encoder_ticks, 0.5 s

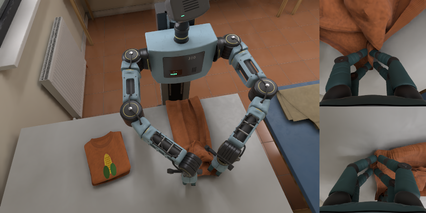R joints 83 12 -90 56 86 -83 -126, 582 -65 825, 1 3 -100, -98 17 0, 0, tips 19 2 130, 19 17 130, -19 10 132, -19 -6 132. L joints 85 18 -93 67 87 -84 -3, 559 80 825, 0 0 -100, -60 80 0, 0, tips 18 -1 130, 19 -17 130, -19 -8 133, -19 7 133. Torso joints 619. Base. Camera 760 -166 1753, -53 2 -84, 14 99 -6
2996,2182,1023,2687,3030,1098,619,0,19,2,130,19,17,130,-19,10,132,-19,-6,132,3012,2248,991,2808,3040,1095,2009,0,18,-1,130,19,-17,130,-19,-8,133,-19,7,133,619,0,0,2048

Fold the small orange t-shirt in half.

2996,2183,1023,2687,3030,1098,618,0,19,25,113,19,-20,107,-19,-33,99,-19,34,99,3010,2252,990,2815,3037,1096,2020,12,19,17,131,19,-16,131,-19,-16,131,-19,15,130,619,0,0,2048
